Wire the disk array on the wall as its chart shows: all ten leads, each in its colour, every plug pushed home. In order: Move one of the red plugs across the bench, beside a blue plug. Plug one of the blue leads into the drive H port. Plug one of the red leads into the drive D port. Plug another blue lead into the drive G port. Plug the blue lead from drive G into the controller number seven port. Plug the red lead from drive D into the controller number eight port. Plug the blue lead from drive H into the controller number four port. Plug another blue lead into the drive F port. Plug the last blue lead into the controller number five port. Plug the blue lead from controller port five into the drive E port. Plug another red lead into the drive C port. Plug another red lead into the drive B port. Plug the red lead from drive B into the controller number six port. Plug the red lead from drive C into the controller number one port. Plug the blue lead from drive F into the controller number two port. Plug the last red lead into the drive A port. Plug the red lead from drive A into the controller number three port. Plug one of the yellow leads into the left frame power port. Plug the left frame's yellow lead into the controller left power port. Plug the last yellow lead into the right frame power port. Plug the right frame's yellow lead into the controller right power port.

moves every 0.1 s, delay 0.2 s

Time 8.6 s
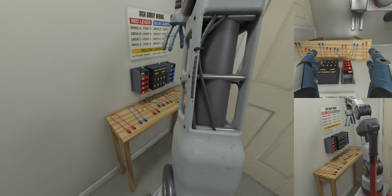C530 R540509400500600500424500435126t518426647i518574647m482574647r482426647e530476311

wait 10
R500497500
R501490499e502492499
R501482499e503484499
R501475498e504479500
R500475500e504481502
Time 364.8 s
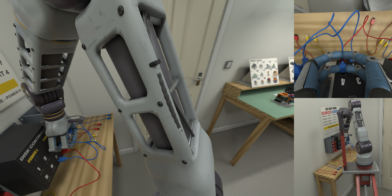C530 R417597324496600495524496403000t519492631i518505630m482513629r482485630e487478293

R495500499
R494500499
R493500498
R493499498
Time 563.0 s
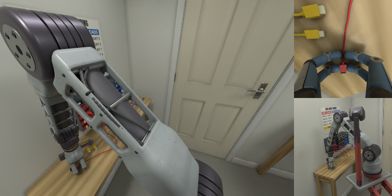C530 R411646326494600495567500426002t519491630i518509630m482515631r482485631e458501308

Rt500503500i500496500r500501499
Ri500496500
Rt500503500i500495500
Rt500503500
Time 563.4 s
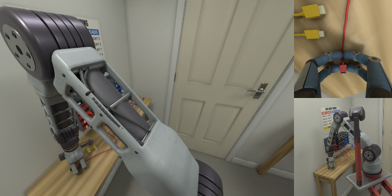C530 R411646326494600495567500426000t519492630i518508630m482515631r482485631e458501308

Rt500504497i500492496m500492496r500509496
Rt500510492i500483488m500481489r500519489
Rt500517486i500475479m500474481r500527481
Ri500475479m500474481
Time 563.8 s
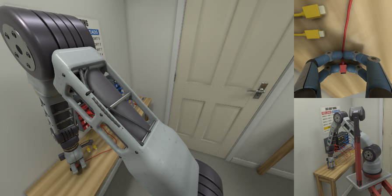C530 R411646326494600495567500426000t519493630i518507630m482514630r482486630e458501308

Ri500475480
Rm500474482
R501500499r500527481
R501496499
R501491500
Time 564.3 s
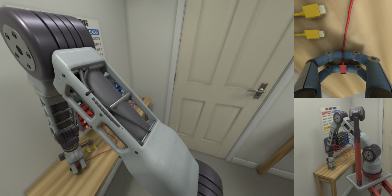C530 R411646326494600495567500426000t519493630i518506629m482514630r482486630e458501308

R500486500
R500484500
R500485500
R500490500
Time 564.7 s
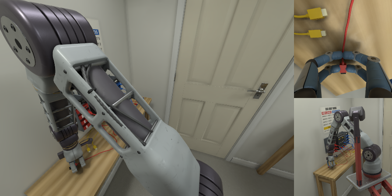C530 R411641326494600495567500426000t519493630i518506629m482514630r482486630e461498306

hold
hold
R500500500
hold
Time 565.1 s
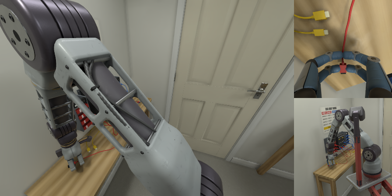C530 R412638326494600495567500426000t519493630i518506630m482514630r482486630e462497306

hold
R503495500500502500500
R508490500500504500500
R517480500500507499500
R524472501500510499500
R532464503501512499500
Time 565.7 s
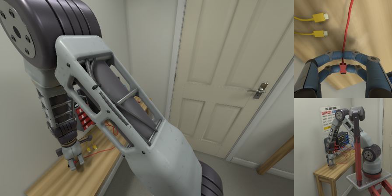C530 R414635326494600495564500423000t519493630i518506630m482514630r482486630e466493304

R536462507501512499500
R539462510500512499500
R541463512499512499500
R541464514500512500500
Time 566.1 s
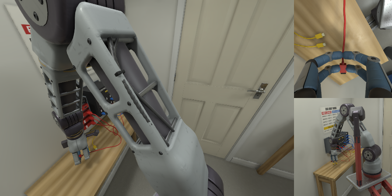C530 R427621328494600497550500414000t519493630i518506629m482514630r482486630e483482300

R539464516500512500500
R536465520500513499500
R534466524500514499500
R530467530500515500500
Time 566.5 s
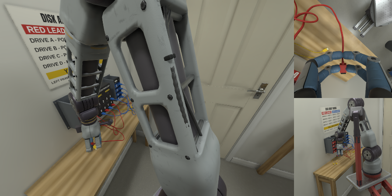C530 R444606334493600497535500406000t519493630i518506629m482514630r482486630e501474294

R526468534500516500500
R521472537500516500500
R517477539500516500500
R510484543500517500500
